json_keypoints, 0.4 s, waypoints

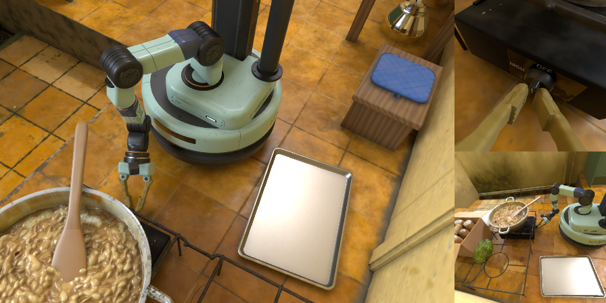R 406 6 58, 69 38 -62, 40 -91 -11, 9. Camera 659 366 924, -52 -23 -82, -50 86 8
{"arm": {"points": [323.4, -39.0, 132.1, 400.8, 19.0, 59.6, 412.1, -7.0, 56.6]}}

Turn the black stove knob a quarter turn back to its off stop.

{"arm": {"points": [323.2, -42.1, 130.0, 396.7, 25.4, 59.8, 414.5, -13.9, 54.2]}}
